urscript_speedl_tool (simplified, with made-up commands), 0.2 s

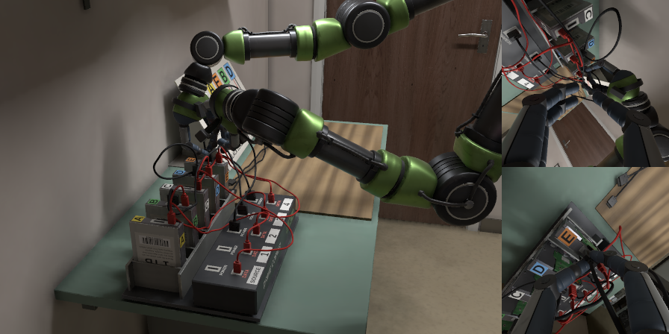R -113 506 1152, 19 98 2, 81 -17 56, 11, tips 0 0 142, 12 14 144, -12 42 147. L -67 402 1027, -22 65 73, -64 -66 39, 19, tips 0 19 145, 12 -17 147, -12 -17 147. Base. Camera 690, -1 43 90, 100 2 0

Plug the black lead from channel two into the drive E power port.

right: speedl(in_tool([0.006, -0.002, -0.001, 0.00, 0.00, 0.00]), a=5)
right: rq_move(255)
right: set_thumb([0.000, 0.000, 0.000])
right: set_index([0.000, 0.000, 0.000])
right: set_middle([0.000, 0.000, 0.000])
left: speedl(in_tool([0.000, 0.000, 0.000, 0.00, 0.00, 0.00]), a=5)
left: rq_move(214)
left: set_thumb([0.000, 0.000, 0.000])
left: set_index([0.000, 0.000, 0.000])
left: set_middle([0.000, 0.000, 0.000])
set_base([0.000, 0.000, 0.00])
